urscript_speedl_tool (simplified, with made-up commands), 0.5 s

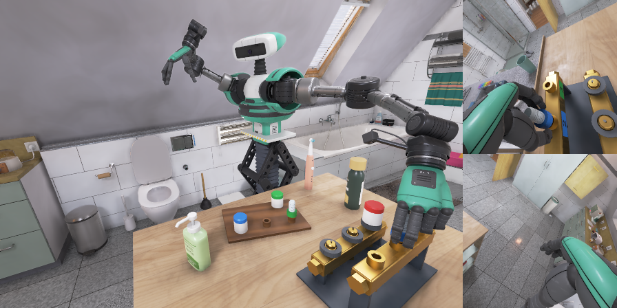R -213 -3 948, 0 100 0, -89 0 -46, 96, tips 15 -12 123, 21 106 124, 4 106 125, -13 107 122, -28 104 102. L 328 320 356, 0 100 0, 60 0 80, 35, tips 15 -21 125, 24 -71 125, 6 -72 126, -9 -40 60, -21 -40 55. Base. Camera 1393, -2 34 94, 100 7 0

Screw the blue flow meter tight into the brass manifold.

right: speedl(in_tool([0.000, 0.000, 0.000, 0.00, 0.00, 0.00]), a=5)
right: rq_move(0)
right: set_thumb([0.000, 0.000, 0.000])
right: set_index([0.000, 0.000, 0.000])
right: set_middle([0.000, 0.000, 0.000])
right: set_ring([0.000, 0.000, 0.000])
right: set_little([0.000, 0.000, 0.000])
left: speedl(in_tool([0.000, -0.002, -0.001, 0.01, 0.01, -1.39]), a=5)
left: rq_move(161)
left: set_thumb([0.000, 0.000, 0.000])
left: set_index([0.000, 0.000, 0.000])
left: set_middle([0.000, 0.000, 0.000])
left: set_ring([0.000, 0.000, 0.004])
left: set_little([0.001, 0.004, 0.006])
set_base([0.000, 0.000, 0.000])
